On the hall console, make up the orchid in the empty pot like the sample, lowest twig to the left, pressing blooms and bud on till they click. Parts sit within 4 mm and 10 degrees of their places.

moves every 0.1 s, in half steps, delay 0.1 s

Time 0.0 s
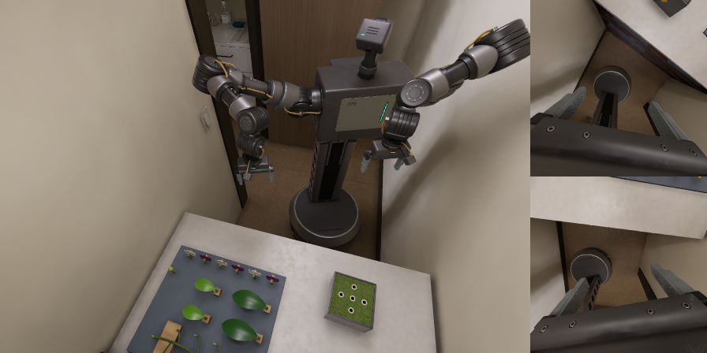C553 R480701391500600500400500494110e447613440 L593682386500600500400500494110e650588409

hold
L498492496499500501500
L489466477490496505500
L475418448477490514500
L461360424462484522500e507450570
L454304413451480528500e507440595
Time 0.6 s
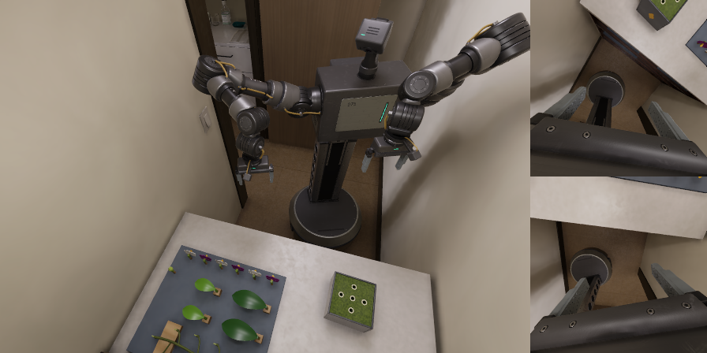C553 R480701391500600500400500494110e447613440 L589667377493599486401491489110e651583416

L458266424445480534500e507440609
L466252445445482534500e510448609
R501498501 L479276473451486531500e508458599
L487324491462490525500
L496394499478494515500
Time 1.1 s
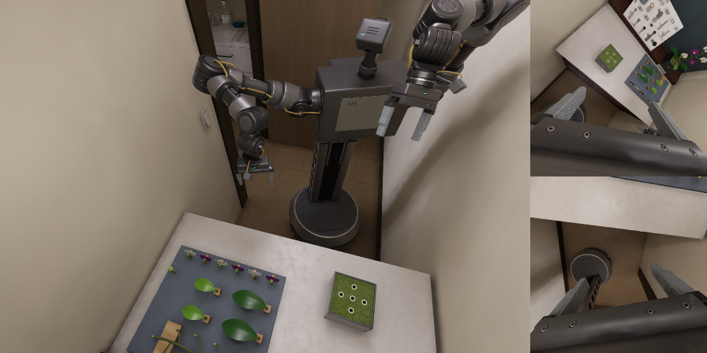C553 R480701391500600500400500494110e447613440 L582617366475582448408463485110e652572437

L499458499
hold
hold
hold
hold
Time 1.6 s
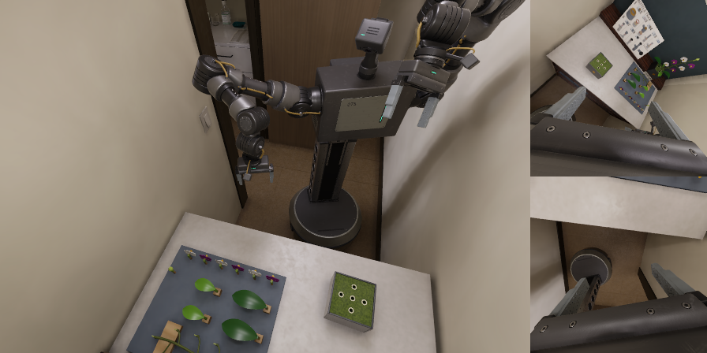C553 R480701391500600500400500494110e447613440 L581608365472577443410458486110e653570443

hold
L501498501
L501500501
L501500501
hold
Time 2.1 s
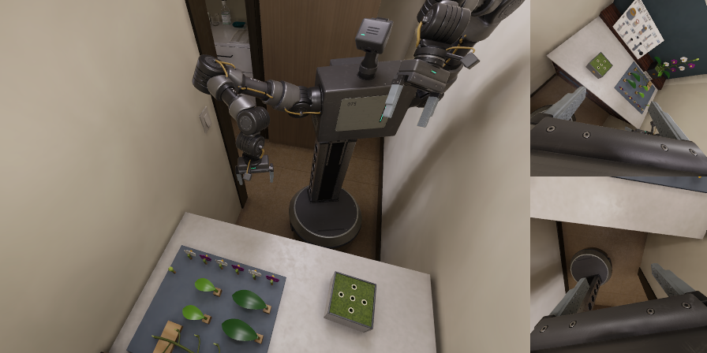C553 R480701391500600500400500494110e447613440 L581608366472577443410458486110e653570443

hold
R501498501 L501498501
R500488500e500488500 L500488500e501486501
R500470500e500470500 L500470500e501470501
R500452500e501454501 L500454500e501456501
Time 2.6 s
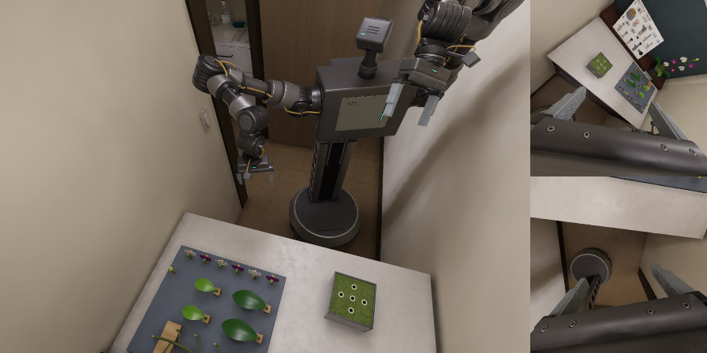C553 R480700391500600500400500494110e447613440 L581607366472577443410458486110e653570443

R501444501e503448503 L501444501e500452503
R501442501e503448503 L501442501e499452504
R500448500e501452501 L501448501e500452503
R500462500e498458496 L500462500e505454497
R500480500e497472495 L499480499e507466495
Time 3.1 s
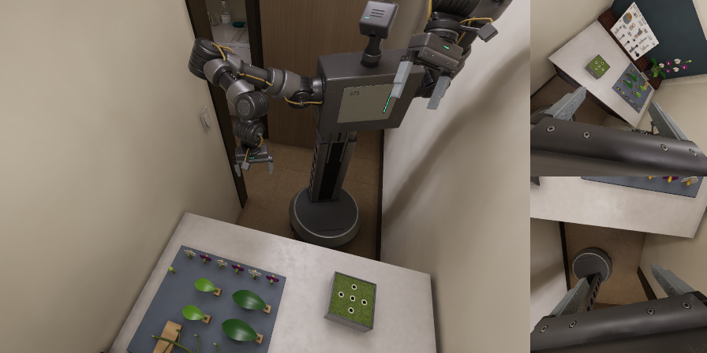C553 R480686391500600500400500494110e448600441 L581594366472577443410458486110e653558444

hold
hold
hold
hold
L501498501
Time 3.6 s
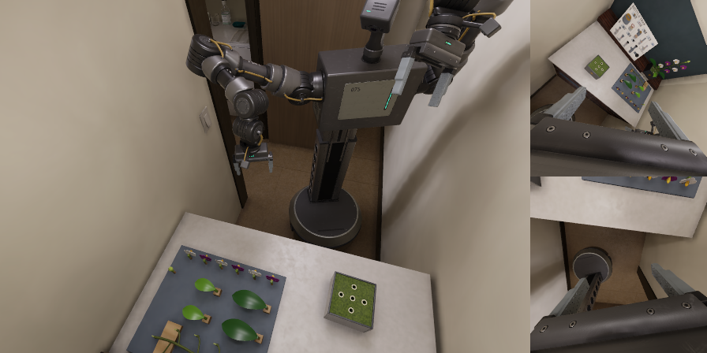C553 R480685391500600500400500494110e447597440 L581592366472577443410458486110e653554443

hold
R500502500500498500500
R497506500499496499500
R496510502498492496500
R495514503498488493500
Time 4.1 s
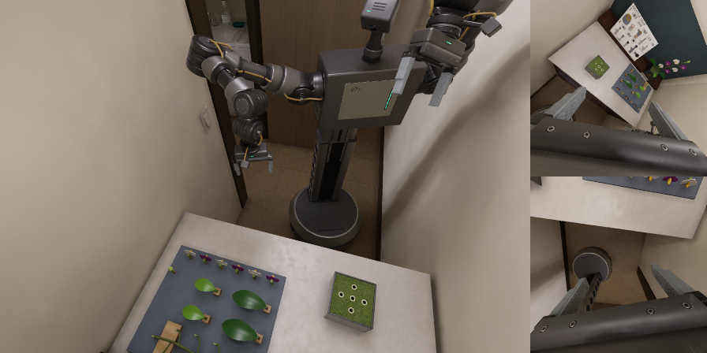C553 R480686391501600499400501492110e446599441 L581592366472577443410458486110e653554443

R493520505498486493500e485522514
R495528506497482492500e482526517
R496532504494476492500e478534518
R497538506494472489500e474546520 L501500501499500501500
R500544506492470488500e473552521
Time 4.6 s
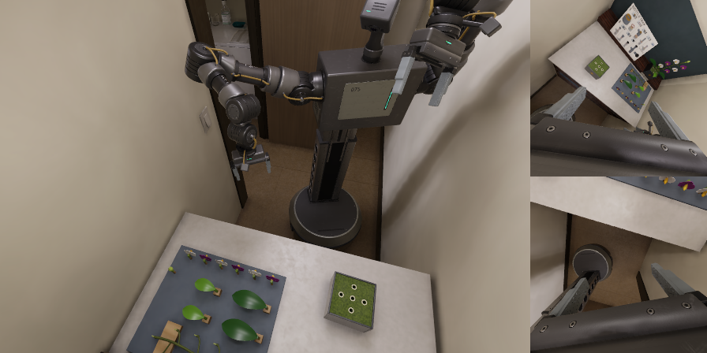C553 R478692392508600497403507477110e442604444 L581592366472577443410458486110e653554443

R505550507491466486500e473560521 L500500500
R510556507488462486500e473568521
R517562505486456485500e473578518
R527568503483452482500e475586515
R538572502482448481500e478594513
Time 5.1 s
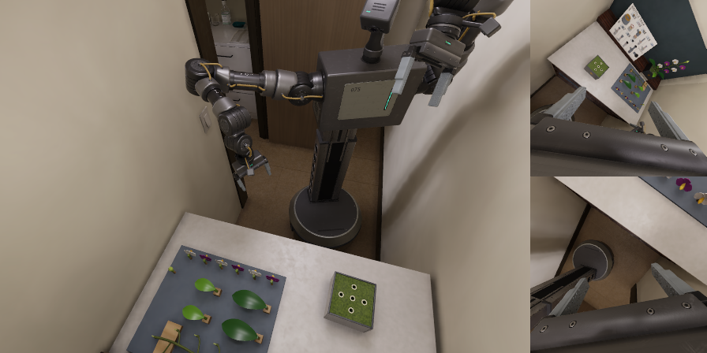C553 R481706394522597493417515446110e436620449 L581592366472577442411457486110e654554443

R554578503480446480500e483604504
R572582503479440478500e488616492
R595580502476436476500e498624482
R618576504474434472500e510630468
R639564504476434470500e523632451
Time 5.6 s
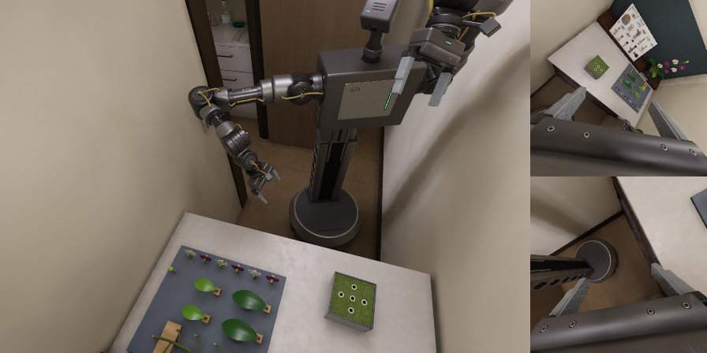C553 R501727394547588493463513408110e433654447 L581592366472577442411457486110e654554443

R654552512480434469500e536628436
R665536514481432467500e549618418
R668520519481430467500e563604406
R669508528481428467500e575588393
R663496536479424470500e589570383
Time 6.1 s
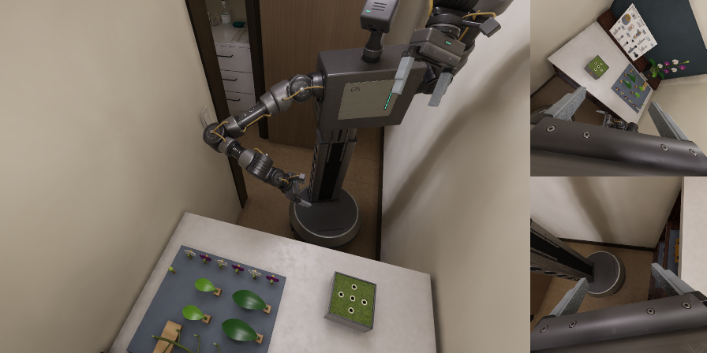C553 R541736399568572515523499403110e446682426 L581592366472577442411457486110e654554443

R653490546476420473500e599550374
R636486552473418476500e609528372
R619486559472414480500e618508372
R600488560471414485500e628488376 L501498501
R577492558471414487500e631468384
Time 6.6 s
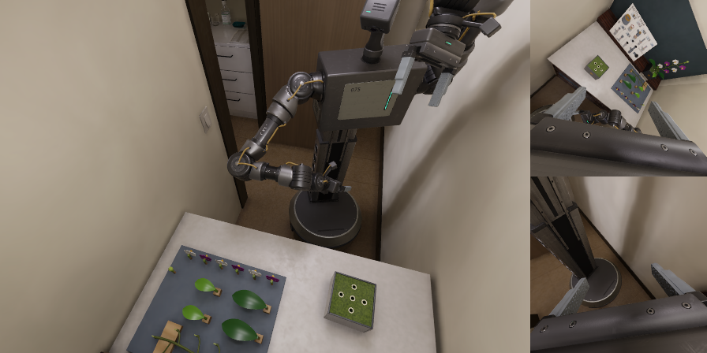C553 R574733412558566547578470445110e474688395 L581592366472577442411457486110e654554443

R554498554470416492500e632452395
R532504548471416496500e632438406
R513510539470416500500e634426419
R496514526472420504500e631418435
R484514512472424510500e629412449
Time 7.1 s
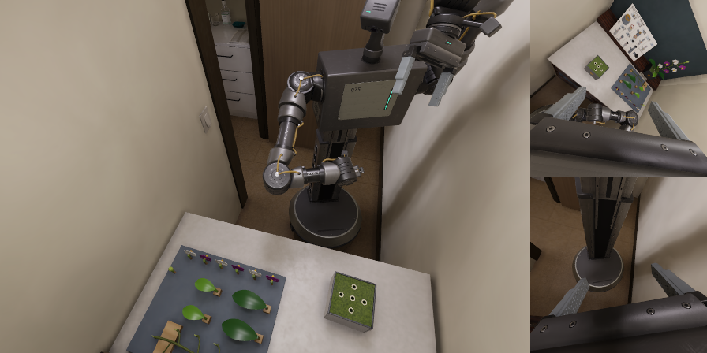C553 R581735423520579558591463518110e507672373 L581592366472577442411457486110e653554443

R472514499472428513500e621410464
R462514485475432515500e615412477
R456510471477438517500e606414487
R454506461478444521500e602418497
R454500456480448522500e598422505
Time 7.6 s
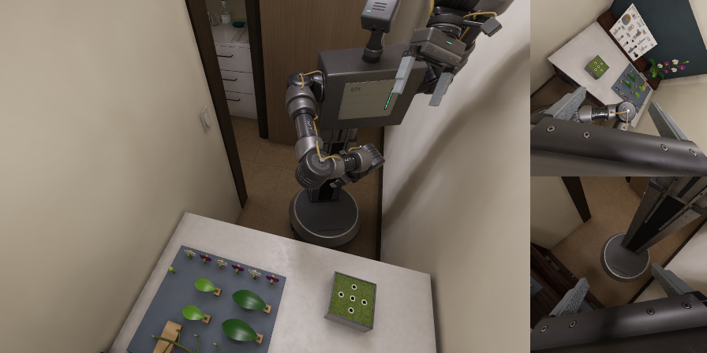C553 R572738418480589541569483571110e535651368 L581592366472577442411457486110e654554443

R456496453481454521500e585426510
R458492451483458519500e576436517
R462488452484464521500e566448516
R466484454488470519500e558454520
R472484459490476518500e549460517
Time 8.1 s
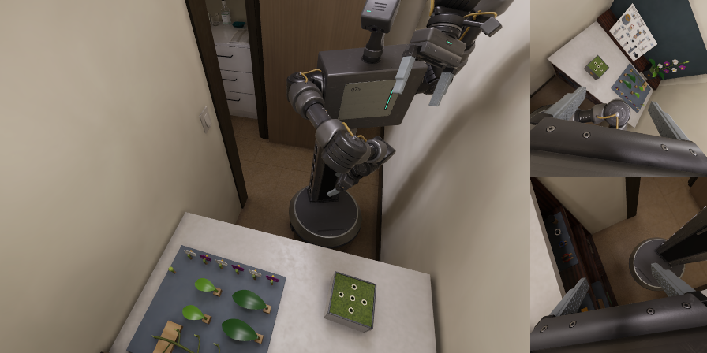C553 R563736408456588518543503590110e550638370 L581592366472577442411457486110e654554443

R477486466491482513500e535470515
R483488474493486510500e526480513
R488492484495490509500e522486509
R492494490
hold
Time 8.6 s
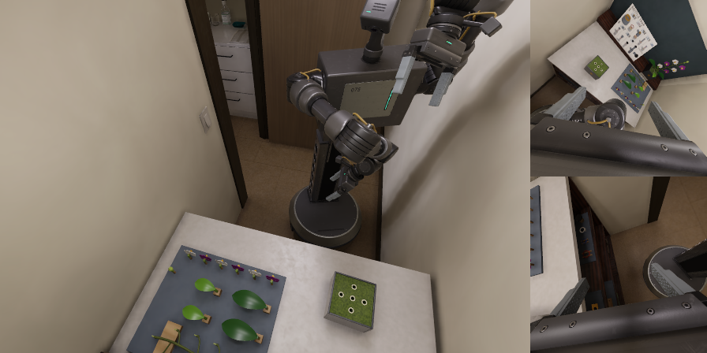C553 R558733401445584507530512595110e559631374 L581592366472577442411457486110e653554443

hold
hold
B500500499
B500500494
B500500484
B500500473
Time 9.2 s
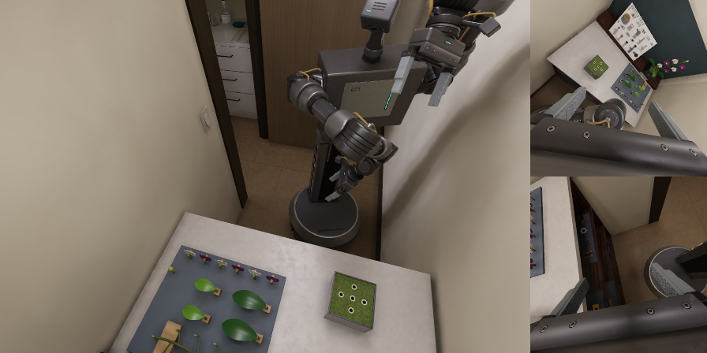C553 R557733401445583507531513594110e559631374 L580592366471577443411457487110e654554443

B500500464
L493500499 B500500455
L494500500 B500500447
B500500439
R499500501 L499500501 B500500434
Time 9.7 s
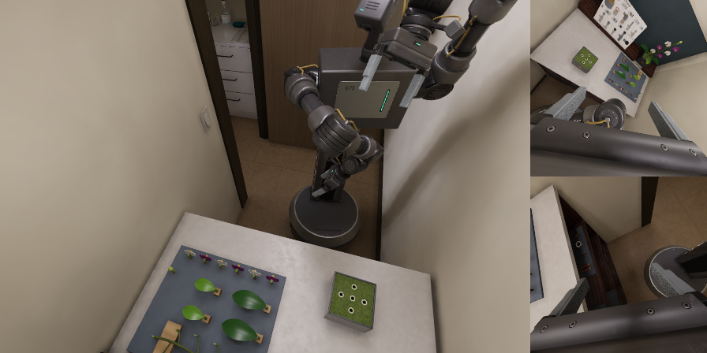C553 R544733407447583516546512588110e544631380 L562592369463577448410457502110e647554434

L499500501500502500500 B500500428
B500500423
B500500419
B500500418
B500500417
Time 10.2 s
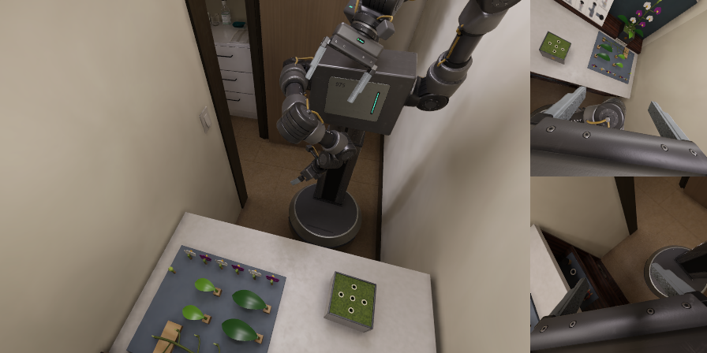C553 R525733422453583530568512572110e518631396 L531592381449577461414457527110e632554420

B500500418
B500500419
B500500422
B500500427
B500500432
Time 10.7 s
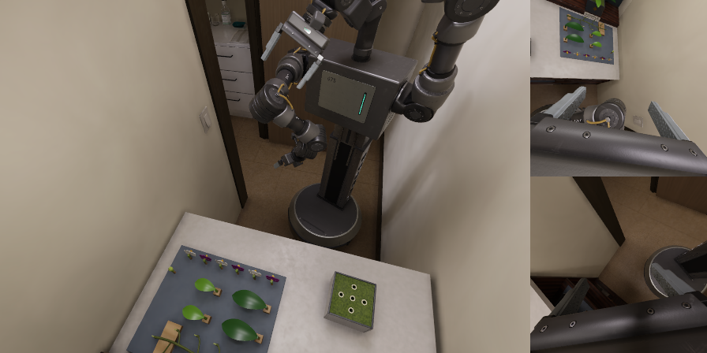C553 R510733444464583542586512549110e495631421 L504592403440577477426457551110e611554411

B500500438
B500500445
B500500453
B500500462
B500500472
